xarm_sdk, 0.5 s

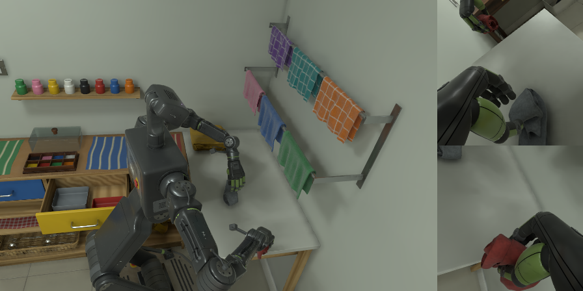R 355 -325 246, 8 4 -100, 84 54 9, 14, tips 14 26 125, 22 54 126, 4 56 126, -13 49 122, -28 50 109. L 410 23 251, -2 -6 -100, 16 98 -6, 33, tips 15 -23 124, 21 -71 125, 4 -70 125, -12 -71 122, -28 -73 110. Base. Camera -252 -944 1383, 40 69 -60, 90 -43 10
right.set_servo_cartesian([354.6, -325.4, 245.6, 175.0, 0.2, 123.0])
right.set_gripper_position(124)
right.move_thumb(13.5, 25.7, 124.6)
right.move_index(21.5, 53.9, 126.1)
right.move_middle(3.7, 55.7, 125.6)
right.move_ring(-12.9, 48.9, 122.3)
right.move_little(-27.8, 49.6, 109.2)
left.set_servo_cartesian([410.0, 22.9, 251.3, -176.5, -0.5, 170.5])
left.set_gripper_position(288)
left.move_thumb(14.7, -23.0, 124.2)
left.move_index(20.9, -70.6, 125.2)
left.move_middle(4.2, -70.5, 125.4)
left.move_ring(-12.4, -71.1, 121.9)
left.move_little(-27.8, -73.1, 109.6)
base.move(0.0, 0.0, 0.0)

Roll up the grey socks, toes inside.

right.set_servo_cartesian([354.6, -325.6, 245.7, 175.0, 0.2, 123.0])
right.set_gripper_position(2)
right.move_thumb(14.9, 29.7, 123.7)
right.move_index(21.1, 52.0, 125.5)
right.move_middle(3.8, 54.2, 124.9)
right.move_ring(-12.4, 48.5, 121.2)
right.move_little(-27.6, 50.5, 109.2)
left.set_servo_cartesian([406.1, 2.8, 256.5, -183.7, 0.0, 172.9])
left.set_gripper_position(297)
left.move_thumb(14.9, -23.1, 124.3)
left.move_index(20.8, -70.7, 125.2)
left.move_ring(-12.6, -71.4, 121.9)
left.move_little(-27.9, -72.5, 109.6)
base.move(-0.1, -0.1, 0.0)
